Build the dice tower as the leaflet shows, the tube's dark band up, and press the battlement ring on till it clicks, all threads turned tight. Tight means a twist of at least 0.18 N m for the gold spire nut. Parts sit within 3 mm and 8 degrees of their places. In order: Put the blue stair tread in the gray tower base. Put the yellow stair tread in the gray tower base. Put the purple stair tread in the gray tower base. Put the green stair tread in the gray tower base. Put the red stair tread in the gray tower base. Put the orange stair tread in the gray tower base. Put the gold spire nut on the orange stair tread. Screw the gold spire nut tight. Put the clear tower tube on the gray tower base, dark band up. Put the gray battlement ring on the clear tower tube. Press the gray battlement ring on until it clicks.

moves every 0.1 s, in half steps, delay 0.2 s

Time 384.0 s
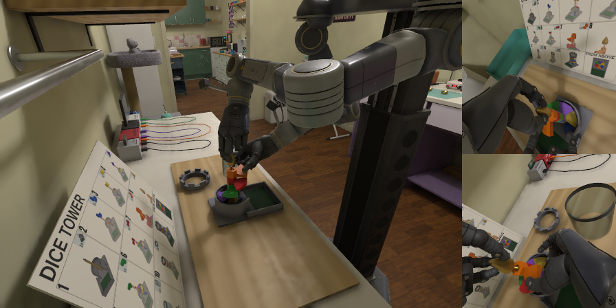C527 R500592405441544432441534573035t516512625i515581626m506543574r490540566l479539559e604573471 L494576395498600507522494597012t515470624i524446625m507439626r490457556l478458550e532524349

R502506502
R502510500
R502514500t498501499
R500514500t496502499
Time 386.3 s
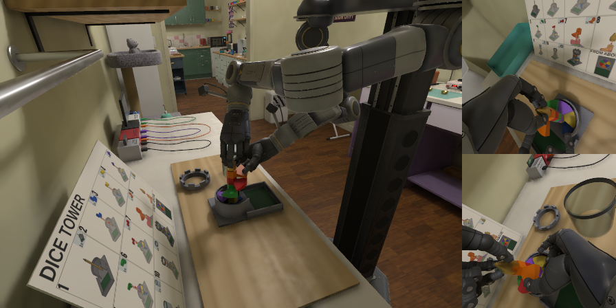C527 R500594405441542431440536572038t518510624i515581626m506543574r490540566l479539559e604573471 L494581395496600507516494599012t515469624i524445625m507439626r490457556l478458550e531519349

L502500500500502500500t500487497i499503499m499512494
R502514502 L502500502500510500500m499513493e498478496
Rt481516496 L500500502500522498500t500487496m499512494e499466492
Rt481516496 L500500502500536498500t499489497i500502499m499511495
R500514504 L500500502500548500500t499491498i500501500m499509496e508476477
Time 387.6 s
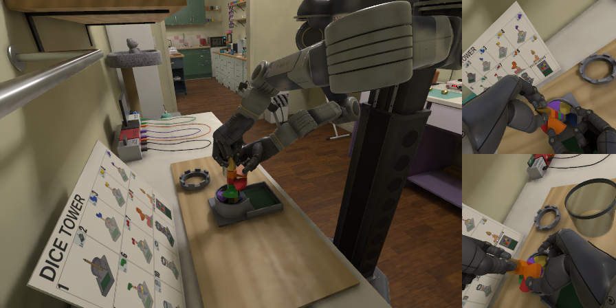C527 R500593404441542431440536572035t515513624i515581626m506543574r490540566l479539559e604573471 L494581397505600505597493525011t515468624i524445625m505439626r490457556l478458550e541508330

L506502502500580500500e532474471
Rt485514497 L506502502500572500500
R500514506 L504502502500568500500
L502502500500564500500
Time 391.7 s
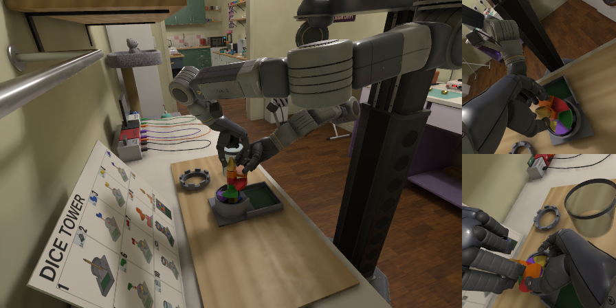C527 R501594404441542431440535572035t517512625i515581626m506543574r490540566l479539559e604573471 L496581395494600493413491452032t515477624i524430625m507429626r490460565l479461559e533517344

Rt489512497 L498502506493396507500e541494435
L496502506494392505500
L496502504494392504500e534476455
Rt488512498 L496502504494398502500e520454472
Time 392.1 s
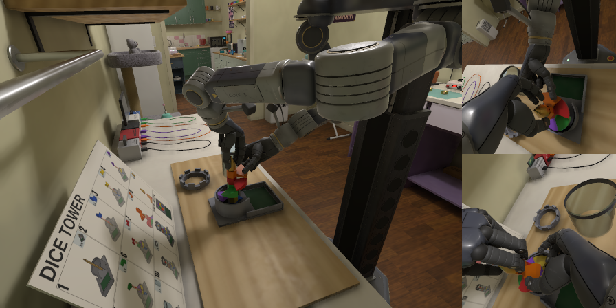C527 R501594404441542431440535572035t517512624i515581626m506543574r490540566l479539559e604573471 L496582396496599484460484410032t515477624i524430625m507429626r490460566l479461559e540517332

L494502504492404499500e511436485
R500514506 L494504504492408499500
L496502502494410498500e493438513
Rt487512499 L496502500496410498500
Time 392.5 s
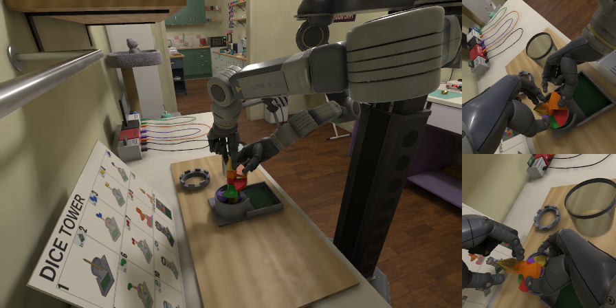C527 R501594404441542431440535572035t517513624i515581626m506543574r490540566l479539559e604573471 L496583396509598480535478409032t515477624i524430625m507429626r490460566l479461559e545507325

L496500498498410498500
L498500498500410498500e494512505
L498500498500404500500e494546498
L498500496500398500500
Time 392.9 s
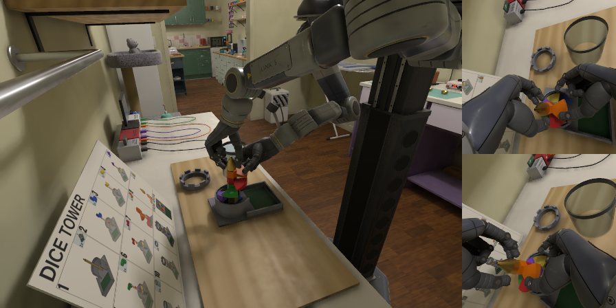C527 R501594404441542431440535572035t517512625i515581626m506543574r490540566l479539559e604573471 L495583396522597487583474451032t515477624i524430625m507429626r490460566l479461559e543496328

L500500496498394500500
L500500498498390500500e471504538
L502500498500388500500
Rt486512497 L504500496500388500500e473510542
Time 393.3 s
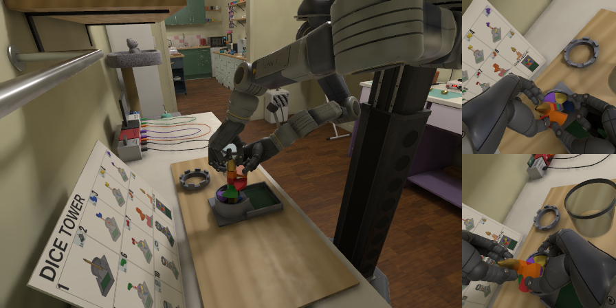C527 R501594404441542431440535572035t517512625i515581626m506543574r490540566l479539559e604573471 L495583395525597506594474521032t515477624i524430625m507429626r490460566l479461559e540502331

L504500496500388500500
L504500498500390500500e477520542
L506500500498418498500
L502498502500464500500
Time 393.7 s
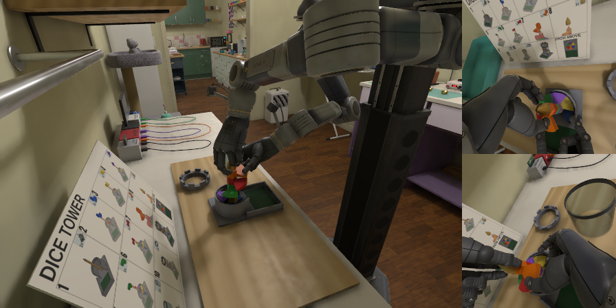C527 R501594404441542431440535572035t517512624i515581626m506543574r490540566l479539559e604573471 L495583395512597523546474585032t515477624i524430625m507429626r490460566l479461559e534505339

L500500502500492500500
hold
Lt500499500m500501500
Rt486512498 Lt500495500i500504500m500506500
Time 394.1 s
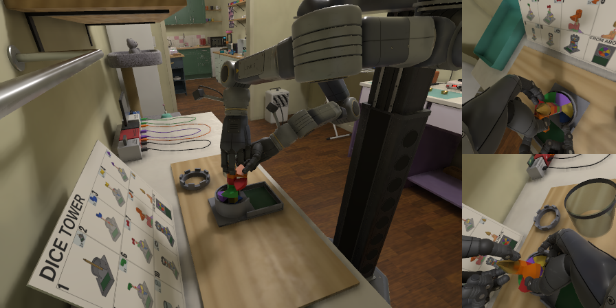C527 R500594404441542431440535572035t517512624i515581626m506543574r490540566l479539559e604573471 L495583395503597525512474596032t515477624i524430625m507429626r490460566l479461559e532507343

hold
Lt500495500i500504500m500506500
Lt499500500i500504500m500506500
Rt485513498 Lt500501500i500504500m500506500
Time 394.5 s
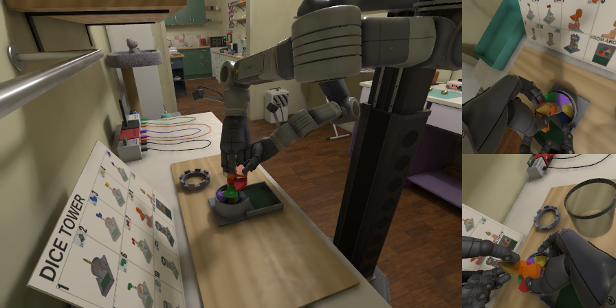C527 R500594404441542431440535572036t517512624i515581626m506543574r490540566l479539559e604573471 L495583395503597525512474596025t515474625i524433625m507434626r490460566l479461559e532507343

Li500504500m500501499
Li500505500
Lt500497499i499500500m500503499
Lt501491498i499502499m500506499r500500499l500500499
Lt501486497i499505498m499508498r500500497l500500497
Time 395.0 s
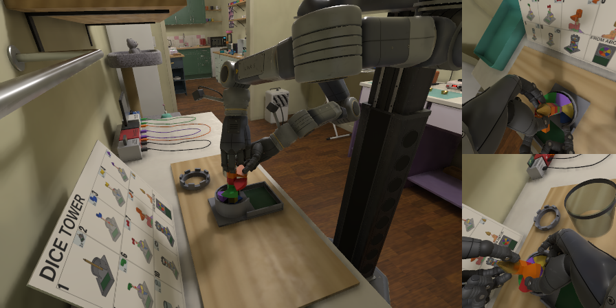C527 R501594404441542431440535572035t517512625i515581626m506543574r490540566l479539559e604573471 L495583395503597525512475596022t515475625i524437626m507437625r490460566l479461559e532507343

Li499506498m499508497
Lr500500497
L500500502500518500500r500500497l501499498
L498500504500544500500l501499498
Rt485513497 L498502504502572500500t500489497r500500497l501499498e512482479
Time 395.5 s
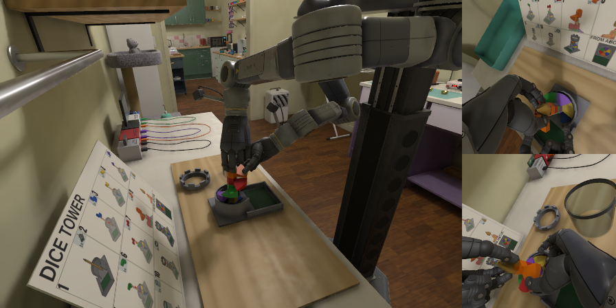C527 R501594404441542431440535572035t517512625i515581626m506543574r490540566l479539559e604573471 L495583395503597525512475596019t515472624i523437625m506439626r490460563l479461556e532507343

L496502506502594500500r500499497l500500498
L495502508500606500500t500487496i499507498m500509496l500500498e523482462
Rt485512497 L497502508500610500500t500486496i499508498r500499497l500500498e525484462
L499502510500610500500t500484496m500510496l500499498e527492460
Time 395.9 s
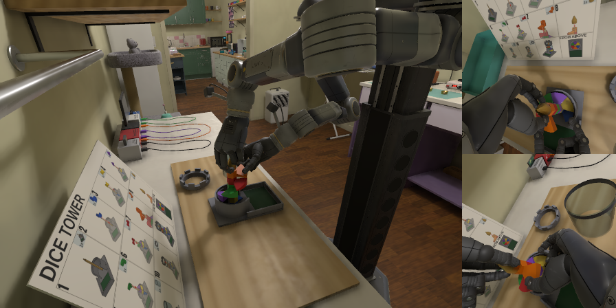C527 R501594404441542431440535572035t517513625i515581626m506543574r490540566l479539559e604573471 L495583395515597521557474578019t516472624i523436625m506439626r490460560l479459554e535504338

L501502510500610500500r500499498e529500458
L503502510502606498500e527506464
L505502508502600498500t500484495m500511495r500499499e520494478
L507502509500596500500e513500485
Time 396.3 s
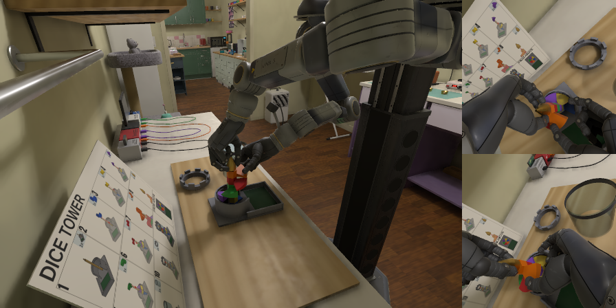C527 R500594404441542431440536572035t517512624i515581626m506543574r490540566l479539559e604573471 L495583395525597502596475510019t515472624i523437625m506439626r490459557l478459551e541502330

L507502507500594500500e511520485
Re498498500 L507502507502592498500e507532489
L510502505500592498500e500540494
L510502503500594498500e498542502
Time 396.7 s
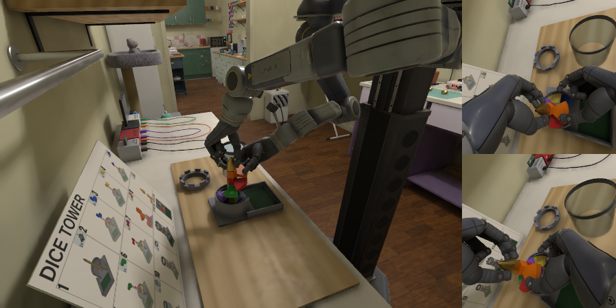C527 R500594404441542431440536572035t516512624i515581626m506543574r490540566l479539559e604573471 L494583396520597484578474443019t515472624i523437625m506438626r490458556l478459551e544503326

L510502503500598496500e489538513
L510502501498604496500e480536526
L510502499498610498500e473528536
L510502499498610498500e471518542
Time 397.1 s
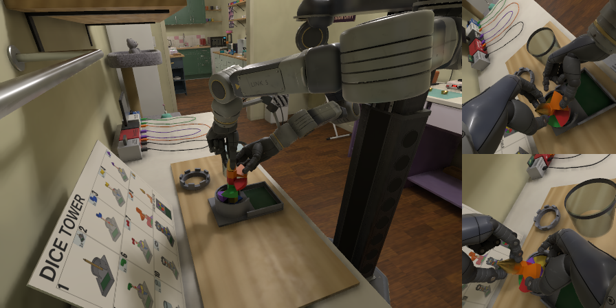C527 R500594404441542431440536572035t517512624i515581626m506543574r490540566l479539559e604573471 L495583397504597475521475406019t514472624i523437625m506438626r490458556l478459551e543511327

L510502497498610498500e470510544
L508502495498610498500e470500546
L507502493498610498500t501486496i500506498r499499499e472496546
L505502492498610498500t501484496e474490546
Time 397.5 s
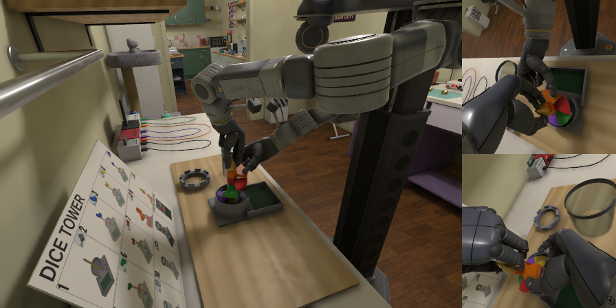C527 R500594404441542431440536572035t516512624i515581626m506543574r490540566l479539559e604573471 L496583397484596479445474421019t514472624i523437625m506439625r490458556l478459551e538515335

L503502492498610500500t501485496e477478542
L501502492498608500500t501483495i499506498e481476537
Rt485513498 L498500494500580500500e488488523
L498500498500536500500
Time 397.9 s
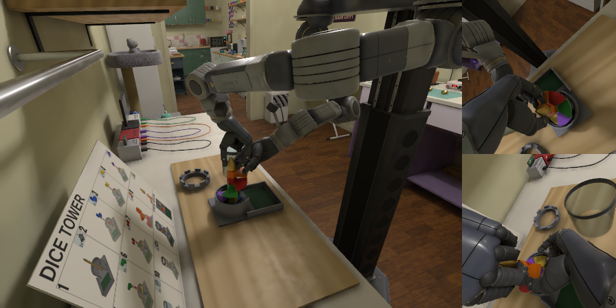C527 R500594404441542431440536572035t516512624i515581626m506543574r490540566l479539559e604573471 L496584396474597497404474488019t514473624i524438625m506439625r490457556l478459551e532512344

hold
hold
L500500500500496500500t501488497i499504499m500508497
L500502500500490500500t500497499i500501500m500502499
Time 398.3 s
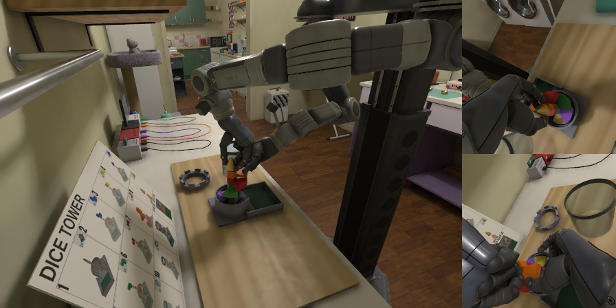C527 R500594404441542431441536572035t516512625i515581626m506543574r490540566l479539559e604574471 L496584396475597507406474523019t514472624i524438625m506439625r489457556l478459551e531511347

L500502502500470500500t500501500i500499500m500499500
Rt486513497 L500500502500448500500t500502500i500498500m500497500e505504488
L500500504500422500500t501503500i500496500m500496500
L500500506500402502500t501504500i500495500m500495500r500500501e515510469
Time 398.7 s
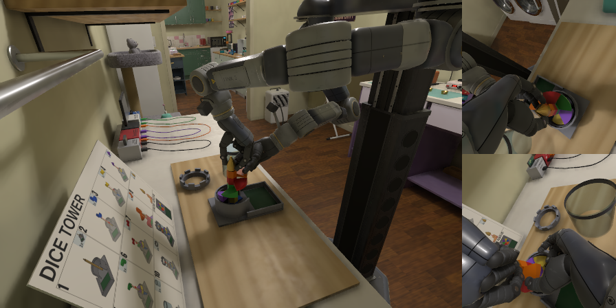C527 R500594404441542431440536572035t516512625i515581626m506543574r490540566l479539559e604573471 L496584396475597504404474513020t513474624i524437625m506439625r489457556l478459551e531512346

L499502508500394500500t501502500i500495500m500493500r500501502l500501504
L498500506500392500500m500495500r500502506l500501503e526504456
L498500506500392500500t501499500r500501504l501502506
L496498504500390500500r501503504l501501504e528492456
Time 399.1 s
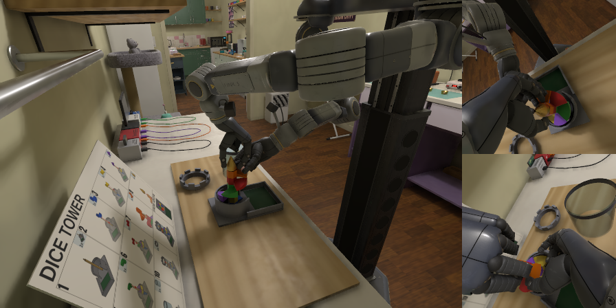C527 R500594404441542431440536572035t516512624i515581626m506543574r490540566l479539559e604573471 L496584396478597486418474449030t514477624i524432625m506433626r490458557l478459552e534514340

L496498504500390500500r501502504l500500503
L496498502500392500500l500500502e527474462
L496500502500396500500r500500502
Rt486512498 L496500500500400500500r499499502l501501502e516460481
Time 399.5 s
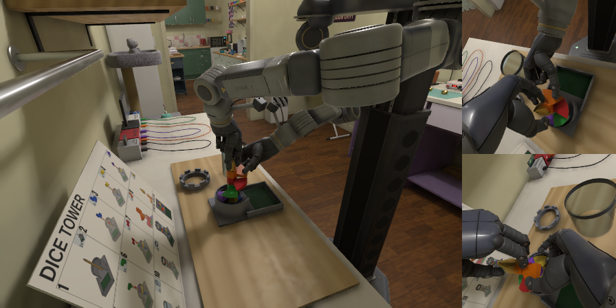C527 R500594404441542431440535572035t517512624i515581626m506543574r490540566l479539559e604573471 L496584396495596474482474405031t515476624i524431625m506430626r490461562l478460557e540512331

L496500500500404500500
L496500500500410502500e502450502
L498500500500412502500
L498500500502412500500e495476510
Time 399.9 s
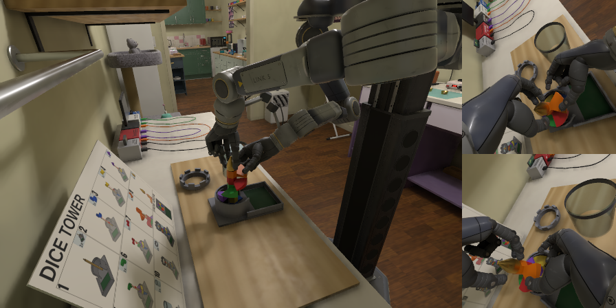C527 R500594404441542431440535572035t516512625i515581626m506543574r490540566l479539559e604573471 L495584396515596478553473419031t515476624i524431625m506430626r490460565l479461560e544504326

L498500498502412500500e496516504
L498498496500406500500
L498498496500398500500
L500500498500394500500
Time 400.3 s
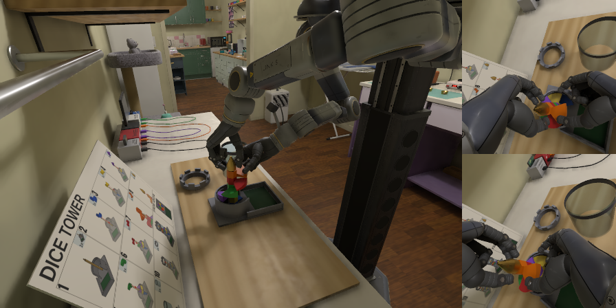C527 R501594404441542431440536572035t517512625i515581626m506543574r490540566l479539559e604573471 L495584396524597492591474468031t515476624i524431625m506430626r490460566l479461560e543499328

L502500498500392498500e471512540
Rt486512497 L502500496500392500500
L502500498500392500500e473514542
L504500498500390500500
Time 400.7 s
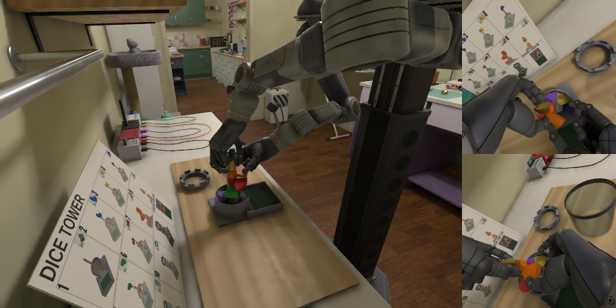C527 R501594404441542431440536572035t517512625i515581626m506543574r490540566l479539559e604573471 L495584396523597512587474542031t515476624i524431625m506430626r490460566l479461560e538502334

L506500498500392500500e479516538
L504500500498424498500
L502500500498468498500
Rt486512498 L502500502500494500500
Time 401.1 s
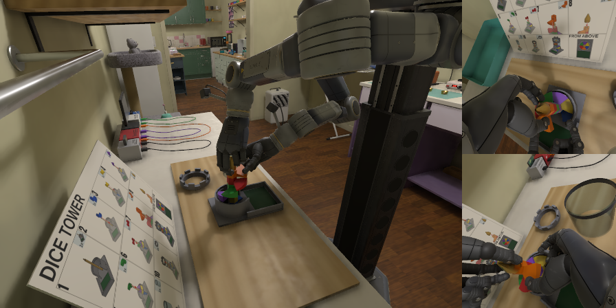C527 R500594404441542431440536572035t517512624i515581626m506543574r490540566l479539559e604573471 L495584395507596525528474592031t515476624i524431625m506430626r490460566l479461560e533505342

L500500500
hold
hold
L500500502
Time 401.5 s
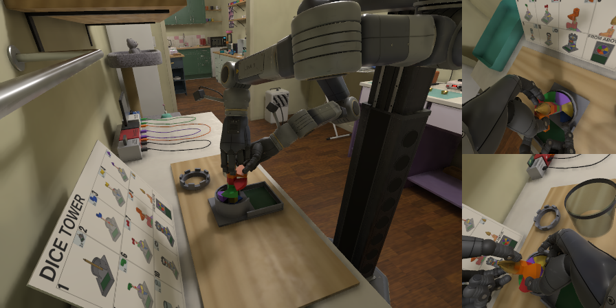C527 R500594404441542431440536572035t516512624i515581626m506543574r490540566l479539559e604573471 L495584395504597526514474596031t515476624i524431625m506430626r490460566l479461560e532506344

hold
L500500502
hold
L500500502
hold
Lt500496500i500504500m500506499
hold
Rt486513498 Lt500496500i500504500m500505500
Lt500496500i500504500m500504500
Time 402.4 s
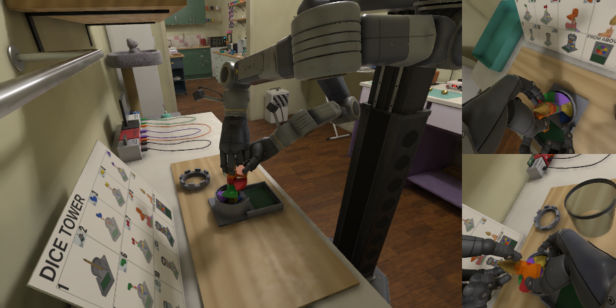C527 R500594404441542431440536572035t516512624i515581626m506543574r490540566l479539559e604573471 L495584396504597526515474595029t515476624i524431625m506431625r490460566l479461560e532506344

Li500504500m500504500
Lt500499500i499500500m500501500
Lt501493498i499503499m500503499r500499499l500500499
Lt501486496i499505498m500505497r500500497l501500497
L500500502500508500500t502483495i499508498m500507497
L500500500500532500500r500500497
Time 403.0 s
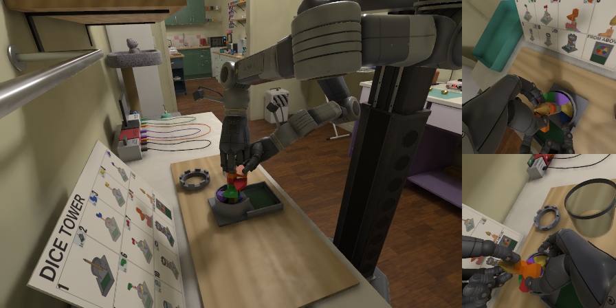C527 R500594404441542431440536572035t516512625i515581626m506543574r490540566l479539559e604573471 L495584396504597526515474595021t515472624i524435625m506436625r490460565l479461559e532506344

L498498500500558500500i499509498m500509497r500500497l501500497e512484477
L496498502500584500500
L496500504500602500500t501484496r500500497e521480466
Rt486512497 L496500506500608500500m499508497r500499497l500500498
